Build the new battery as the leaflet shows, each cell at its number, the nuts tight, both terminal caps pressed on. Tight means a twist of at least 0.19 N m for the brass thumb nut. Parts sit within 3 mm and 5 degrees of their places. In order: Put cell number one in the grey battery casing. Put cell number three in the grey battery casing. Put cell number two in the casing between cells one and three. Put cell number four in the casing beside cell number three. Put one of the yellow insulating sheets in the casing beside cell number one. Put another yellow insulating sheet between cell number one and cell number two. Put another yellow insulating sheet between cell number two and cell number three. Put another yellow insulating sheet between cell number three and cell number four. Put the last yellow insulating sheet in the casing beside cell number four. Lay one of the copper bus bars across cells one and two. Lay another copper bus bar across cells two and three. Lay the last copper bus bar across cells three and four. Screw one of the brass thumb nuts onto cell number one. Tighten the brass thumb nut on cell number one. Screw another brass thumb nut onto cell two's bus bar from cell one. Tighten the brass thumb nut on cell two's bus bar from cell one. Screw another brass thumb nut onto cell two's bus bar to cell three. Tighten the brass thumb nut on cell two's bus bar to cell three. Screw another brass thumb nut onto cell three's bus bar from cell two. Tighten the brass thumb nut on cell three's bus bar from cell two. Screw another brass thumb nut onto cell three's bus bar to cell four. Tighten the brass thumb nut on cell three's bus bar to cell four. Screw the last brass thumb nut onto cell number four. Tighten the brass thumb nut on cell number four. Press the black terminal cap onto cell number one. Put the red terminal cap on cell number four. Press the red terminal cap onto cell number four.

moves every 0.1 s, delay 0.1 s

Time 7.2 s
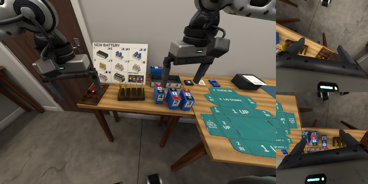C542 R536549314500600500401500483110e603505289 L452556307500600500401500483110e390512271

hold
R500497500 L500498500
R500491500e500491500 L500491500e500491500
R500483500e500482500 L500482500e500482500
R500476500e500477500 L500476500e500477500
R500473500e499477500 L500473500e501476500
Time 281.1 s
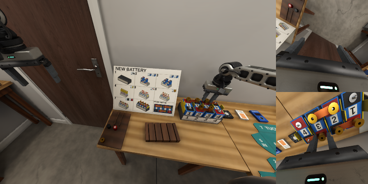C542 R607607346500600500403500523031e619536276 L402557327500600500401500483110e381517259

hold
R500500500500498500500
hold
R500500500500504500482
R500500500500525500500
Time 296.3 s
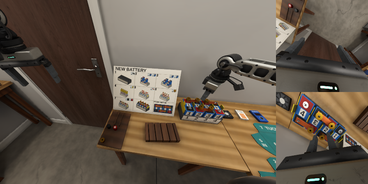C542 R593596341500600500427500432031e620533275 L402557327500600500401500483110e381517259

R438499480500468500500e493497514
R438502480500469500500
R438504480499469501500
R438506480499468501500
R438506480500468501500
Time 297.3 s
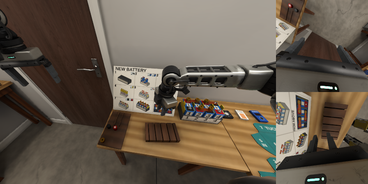C542 R526601321500600500535500406031e598535300 L402557327500600500401500483110e381517259

R439511481500470500500
R439513481500470501500
R440513481500469501500
R440513480500469500500e438507510
R440514480500469500500e436507504
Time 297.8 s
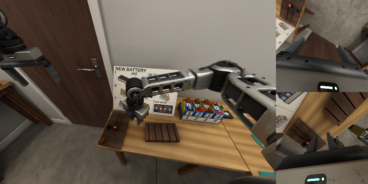C542 R494607310500600500581500441031e568541313 L402557327500600500401500483110e381517259

R439515481500470501500e438509498
R440517481500470501500
R443518482500471501500
R447519483500473501500
R460519487500480501500
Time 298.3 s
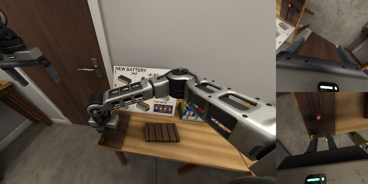C542 R462616301501600500600499492031e535546311 L402557327500600500401500483110e381517259

R475517492501487501500
R489513497
R497509500
R500504501500500500500
hold
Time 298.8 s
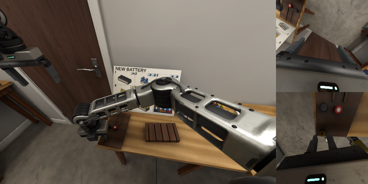C542 R453623298500600500600500509031e522551305 L402557327500600500401500483110e381517259

R500500500
hold
R500499500
R500493500500498500500
R500487500500493500500
R500486501500480500500
R501491501500470500500
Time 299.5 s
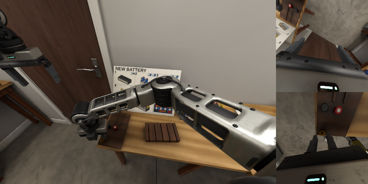C542 R452621297500600500599500514031e522549306 L402557327500600500401500483110e381517259

R501503500499474500500
R500514499499484500500
R500514500500492500500
R500509500
hold
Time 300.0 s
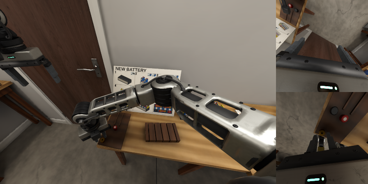C542 R453622298500600500587500549031e522549306 L402557327500600500401500483110e381517259

hold
hold
R500505500
R500511500
R500516500
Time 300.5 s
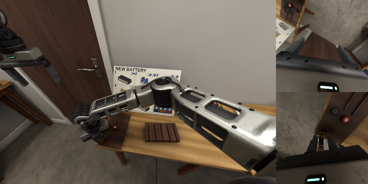C542 R453625298500600500587500549031e522550306 L402557327500600500401500483110e381517259

R500518500
R500514500
R500507500
hold
R500501500
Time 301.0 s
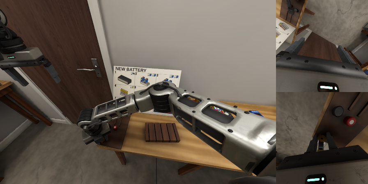C542 R453631298500600500587500549031e521554304 L402557327500600500401500483110e381517259

R500500500500500500482
hold
hold
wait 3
R500492500
R500483500
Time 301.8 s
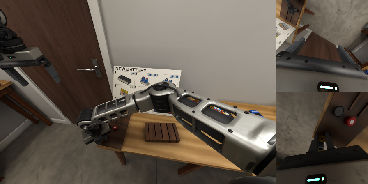C542 R453631298500600500587500549023e521554304 L402557327500600500401500483110e381517259

R501476501
R505474502500498500500
R517476505500493500500
R532480509500487500500
R546483513500481500500
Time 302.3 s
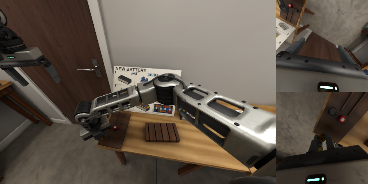C542 R456620298500600500585500553023e525548308 L402557327500600500401500483110e381517259

R555484516499477499500
R559486517499475499500
R560487517500474499500
R561489517500474500500
R561490517499475500500
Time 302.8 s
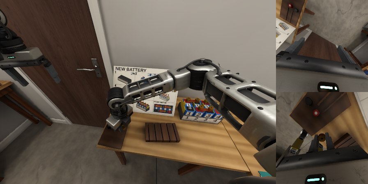C542 R484611306500600500556500583023e554539315 L402557327500600500401500483110e381517259

R561491517499475499500
R560491517500475499500e556483485
R560491517500474499500
R560491517500474500500
R561492517500474500500
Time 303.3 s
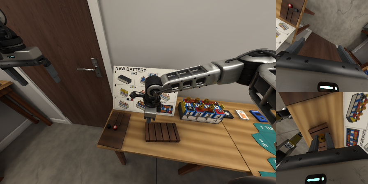C542 R517606315500600500512500599023e586531308 L402557327500600500401500483110e381517259

R561493517500474499500
R560493517500474499500
R560494517500474499500
R561494518500474500500e531497464
R560494518500474500500e525497467
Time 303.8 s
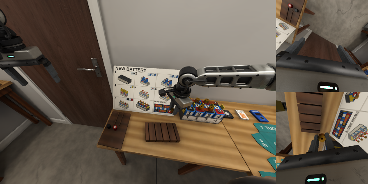C542 R549602324500600500466500594023e610529289 L402557327500600500401500483110e381517259

R560495517500474499500
R561496517500474499500
R561496518500474500500
R560496517500473500500
R560497517500473499500
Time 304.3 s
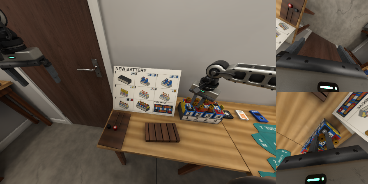C542 R582600333499600500427500568023e620530274 L402557327500600500401500483110e381517259

R560499517500474499500
R558501517501475499500
R553503515501477500500
R539507511500482500500
R524510508500489499500
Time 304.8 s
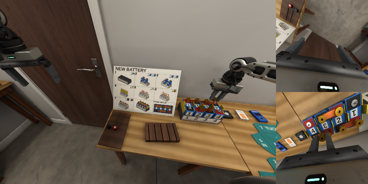C542 R613600342499600500404499529023e622531271 L402557327500600500401500483110e381517259

R510509504500494499500
R503506501e499497503 Le500501500
R500503500
hold
hold
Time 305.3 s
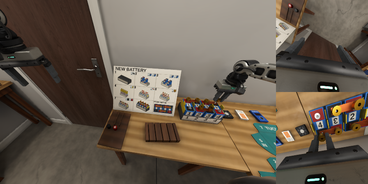C542 R620603344500600500402500518023e620531274 L402557327500600500401500483110e381517259

hold
R499503500
R499506500
R500508500500501500500
R501508500
R500506500
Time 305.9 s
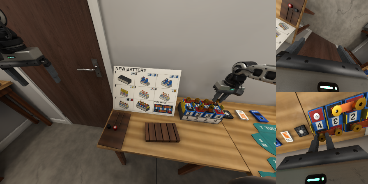C542 R620605344500600500402500519023e620531274 L402557327500600500401500483110e381517259

R500503500
R500501500
hold
hold
R500501500500524500500
R500501500500549500500
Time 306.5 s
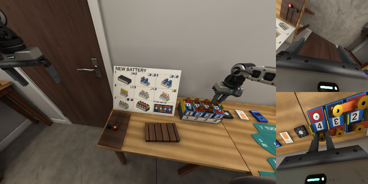C542 R620607344500600500402500519022e620532275 L402557327500600500401500483110e381517259

R500501500500559499500
R500501500500560499500
R500501500500561500500
R500501500500561500500
R500501500500560500500e500497501
